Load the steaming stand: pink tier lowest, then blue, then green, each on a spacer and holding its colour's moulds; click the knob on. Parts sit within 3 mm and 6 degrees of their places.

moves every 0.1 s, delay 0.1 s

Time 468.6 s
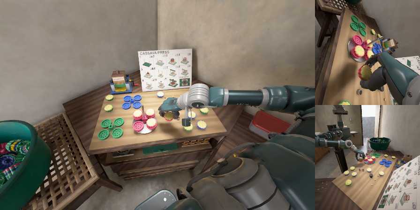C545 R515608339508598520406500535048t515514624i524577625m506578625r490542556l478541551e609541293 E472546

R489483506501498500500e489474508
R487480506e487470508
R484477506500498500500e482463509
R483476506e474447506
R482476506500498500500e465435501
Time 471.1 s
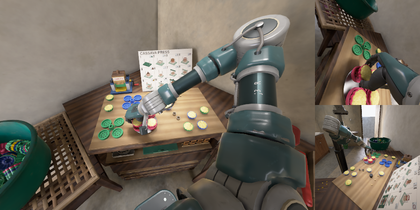C545 R474613332504598521402500521048t515514624i524577625m506578625r490543556l478542551e564519326 E472546

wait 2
R500503499500500499500
R500507499e500508503
R500511498
R500512498t501511499i500494500m500494499
R500509499t500504500i500498500m500498500
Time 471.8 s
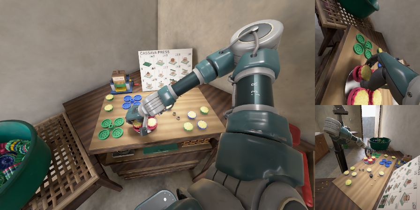C545 R474616332505598521402500521048t515514624i524577625m506578625r490543556l478542551e563522327 E472546

R499505499t500499500i500501500m500501500
R499501499t500499500i500501500m500501500
Rt500498500i500502500m500502500
Rt500498500i500503500m500502500
Rt500495500i500506500m500506500r500499501l500499501
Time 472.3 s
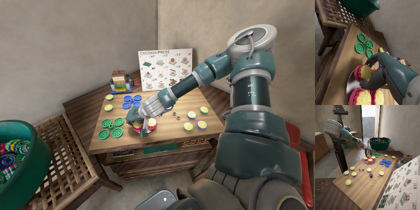C545 R474618332505598521402500521053t515512624i524579626m506580626r490543556l478542551e563524328 E472546

Rt500497500r500499502
Rr500498506l501498505
Rm500501500r500499504l501499504
R500495498r500497505l501498504
R500486498r500498503l501498503
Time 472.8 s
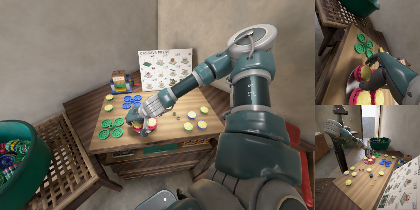C545 R474617332505598521402500521061t515508624i524584626m506585626r490541561l479540555e563524328 E472546

R500474499499503500500t500506500i500495500m500494500r500500505l500500504
R500463500497509501500t500512500i500489500m500489500
R502457501495514502500t500512500i500488500m500488500l500501502
R504457502494518502500t500511500i500493500e513475481
R508460505493519502500t500503500i500494500m500494500
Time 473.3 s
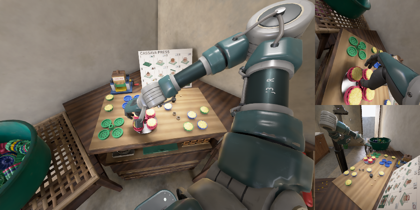C545 R475602333505599516406500534040t515519624i524574626m506574626r490541566l479539560e565513322 E472546

R511462507493519503500t500503500
R518467511494519504500t500500499i500498500
R525474514494520504500t500506499i499496499m500496499r500500499l500500499
R531484517494520504500t500501500i500499500m500499500r500499500l501500500
R534492518495519504500t500505500i499497500m500497499r500500499l500500499
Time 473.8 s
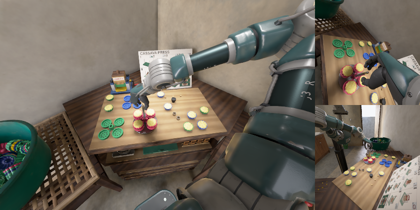C545 R483586338502600502423500564029t515525624i524568625m506568625r490541566l479539559e577508312 E472546

R536500518496519504500t500499501i500502500m500501500r500500501l500500501e536529488
R537505517496519505500e537535487
R537509515496520505500e537538486
R537512514496520506500t500499500
R536515513497519506500
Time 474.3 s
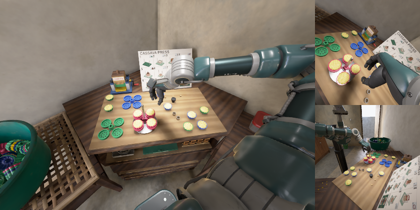C545 R501587347492600495448500586029t515525625i524570625m506569625r490540567l479539560e594522305 E472546

R535518513498519506500
R533520512498519506500
R531521511498519506500
R530523511499519506500e510589477
R530526510499519507500e502579473
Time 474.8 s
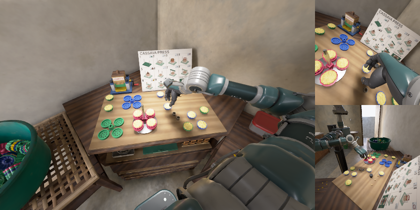C545 R517597353479598495479500598030t515524625i524570625m506569625r490540567l479539560e607554297 E472546

R529529509499520506500e501563470
R526531508500520506500e498549471
R520530506501517505500
R514528504501511504500
R507523502
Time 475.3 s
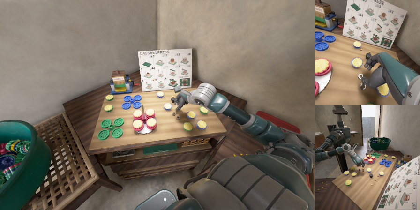C545 R530612358467594503510501599030t515524625i524570625m506569625r490540567l479539560e607584284 E472546

R502516500
R500508500
R499503499
hold
hold
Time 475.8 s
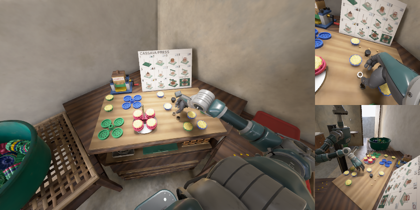C545 R531618359467594504512500599030t515524625i524570625m506569625r490540567l479539560e607588280 E472546

hold
Re503493501
R500499499e508478503
Re511467506
Re510466506
Re508468506
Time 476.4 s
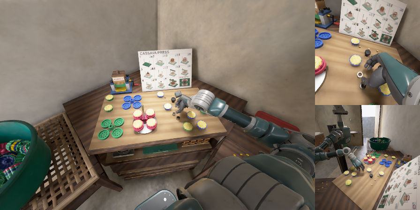C545 R531617359467594504512500599030t515524625i524570625m506569625r490540567l479539560e610581281 E472546

Re506471505
Re503474506
R499499499e502479505
Re501482504
Re501484503
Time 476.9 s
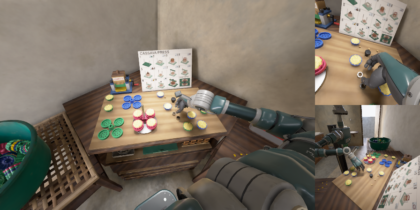C545 R531617359467594504512501599030t515524625i524570625m506569625r490540567l479539560e612566285 E472546

R499499499e500487503
Re501488502
hold
hold
hold
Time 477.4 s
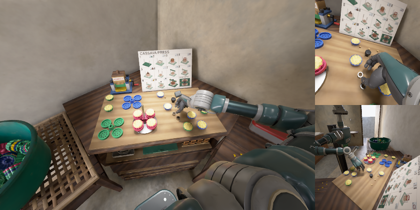C545 R531617359467594504512501599030t515524625i524570625m506569625r490540567l479539560e612559287 E472546

hold
R493510500
R487520501
R488525501e491495517
R495521500t500502500i500498500m500499500
R500515499t500505499i500499500r500500499l500500499
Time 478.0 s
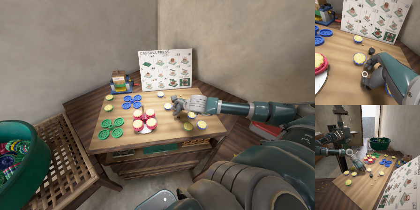C545 R527625360467594503512501599030t515524625i524570625m506569625r490540567l479539560e610557292 E472546

R500509498t500501500i500499500
R499505498i500499500
R499501499
hold
Rt500503500i500498500m500498501
Rt500505500i500496500m500496501
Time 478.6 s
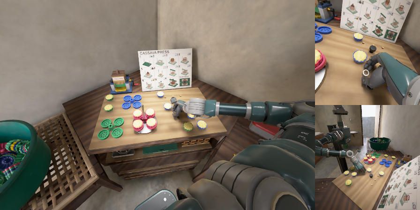C545 R527628360467594504512500599027t515526624i524568625m506567625r490540566l478539559e609556294 E472546

Rt500505500i500496500
Rt500505500i500496500m500495500
Rt500504500i500496500m500495500
Rt500502500i500495500m500495500
Rt500503499i500499499m500499499
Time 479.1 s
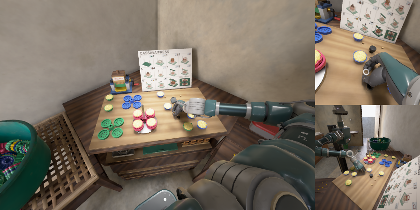C545 R528628360467594504512500599017t515531625i524563626m506563626r490540566l478539559e609556294 E472546

Rt501508498i499498499m500498499r500500499l501500499
Rt501512496i499497498m500496498r500500497l501500497
Rt501512496i499495498
R500499498m500494498r500500497
R499492498i499494499r500500497l501500498
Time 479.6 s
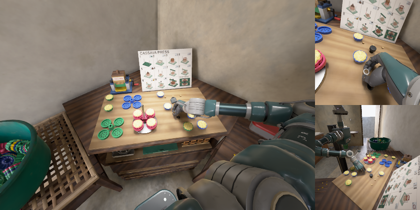C545 R528628360467594504512500599015t515533624i524563625m507563625r490540563l479539557e609556294 E472546

R498482498l501500498e504510490
R492467497500494500500t500507498i499496499m499496498r500500497l500500498e505516487
R485456494500488500500m499496499r500500497l500500498e504513490
R476451492500483500500l500500498e499501501
R470453490500481500500i500496499r499501498l500501498
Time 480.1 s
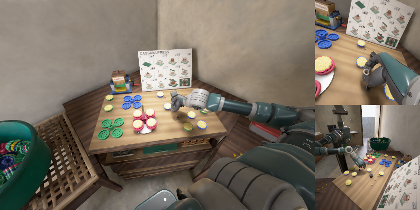C545 R524614358466594500502500600015t515532624i523562625m506562625r491540559l479539554e610561290 E472546

R466454489500480500500
R464456488500480500500
R462458487500481500500r500501499l500501499
R461459486500481500500
R459463485500481500500
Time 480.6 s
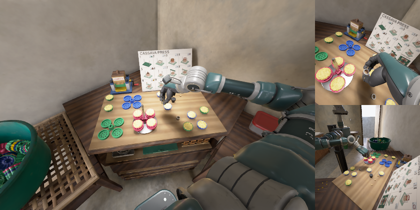C545 R507593353469594489469501595015t515532624i524562625m506562625r490541557l478541552e606550299 E472546

R456469484500481501500r500502499l500501500e478463521
R454480483500482501500t501508498m500496498e474466522
R456491484500484501500
R466501487500489500500t501509498i499495499m500495498
R478507491500494500500t501510498l500500499
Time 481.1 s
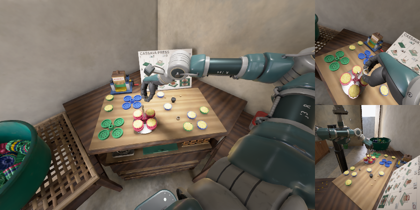C545 R485582345473594480441500581015t515532624i524562625m506562625r490543556l478542551e594531310 E472546

R490510495t501509498
R497508497t501507498i499496499m500497499
R500505498
Rl501500501
hold
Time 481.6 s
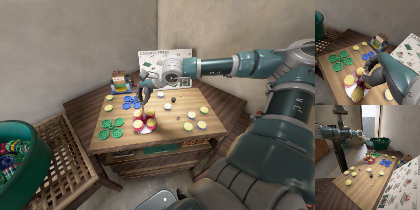C545 R482586343474594479439501579015t515532624i524562625m506562625r490543556l478542551e589527314 E472546

hold
R500501498
R501502498500500501500
R500505498
R500507498
R499510498
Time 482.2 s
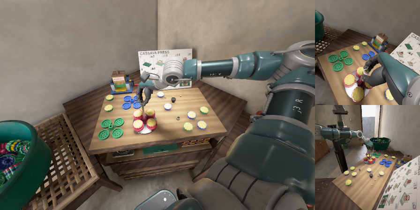C545 R482587343473594479439500579015t515532624i524562625m506562625r490543556l478542551e589528314 E472546

R500511498
R500513499
R500515499
R499519499
R499523498
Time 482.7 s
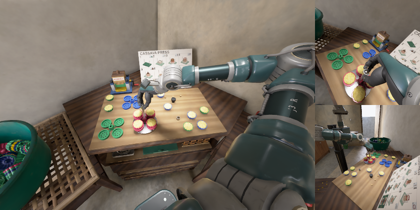C545 R482594343473594479439500579015t515532624i524562625m506562625r490543556l478542551e589530315 E472546

R499529498
R499533499e492503507
R499533499e489500508
R499529499e489500508
R500521499e492501506
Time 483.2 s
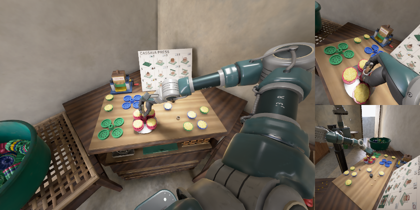C545 R482609343473594479439500579015t515532624i524562625m506562625r490543556l478542551e585531318 E472546

R500514499t500506499i499497499m500498499e495500504
R500507499t500502500i500499500m500499500e496498502
R499504499t500499500i500501500m500501500e495497502
Ri500502500m500502500e499496500
R500500498t500498500i500502500m500503500
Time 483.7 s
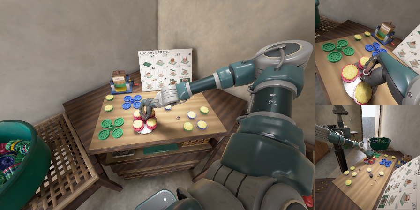C545 R482614343473594479439500579017t515530625i524562625m506562625r490543556l478542551e582530320 E472546

Rt500498500i500503500m500503500
Rt500496500i500504500m500504500
Rr500498503l500499501
Rr500499503l501497503
R499496499r500498506l501498505
